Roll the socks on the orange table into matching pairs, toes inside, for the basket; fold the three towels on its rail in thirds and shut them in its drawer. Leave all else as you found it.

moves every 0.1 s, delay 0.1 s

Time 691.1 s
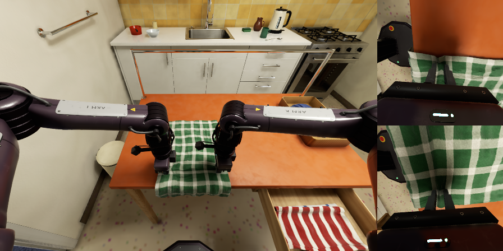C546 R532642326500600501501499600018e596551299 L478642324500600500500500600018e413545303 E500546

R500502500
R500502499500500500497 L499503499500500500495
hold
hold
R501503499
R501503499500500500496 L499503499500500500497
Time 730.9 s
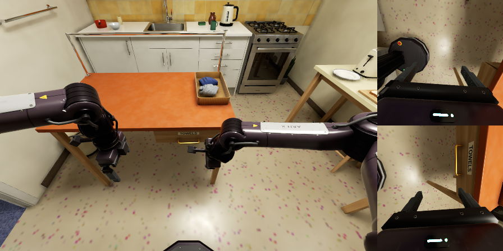C546 R523644344492588546498453588098e598558298 L439625321500600500500500600110e385535277 E500546

R522482480489501497506e510486494
R523481481489502497500e510486493 Le501501502
R524480482489502497506e509484493
R524480484489501497500e510476491
R520483487490501498500e506476493
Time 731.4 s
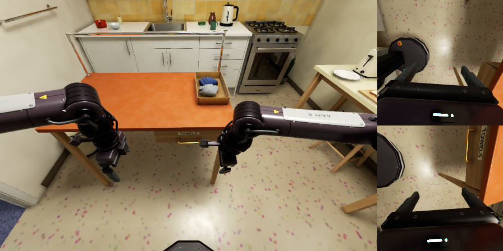C546 R535633334497596528498472596110e604550294 L439624321500600500500500600110e385535277 E500546

R511490492e501486497
hold
hold
hold
hold
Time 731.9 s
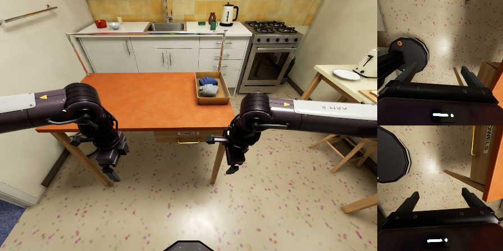C546 R539630331499598521499479598110e606543291 L439625321500600500500500600110e385535277 E500546

hold
hold
hold
hold
hold
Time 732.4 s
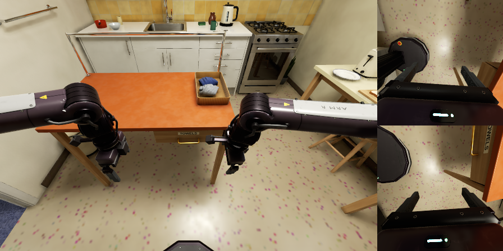C546 R539630331499598521499479598110e606543291 L439625321500600500500500600110e385535277 E500546

hold
hold
hold
hold
hold
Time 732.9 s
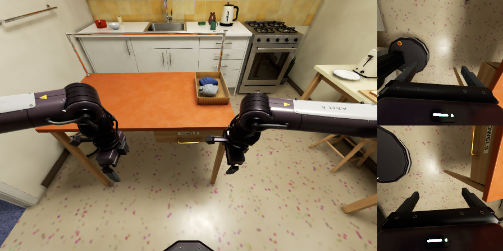C546 R539630331499598521499479598110e606543291 L439625321500600500500500600110e385535277 E500546

done
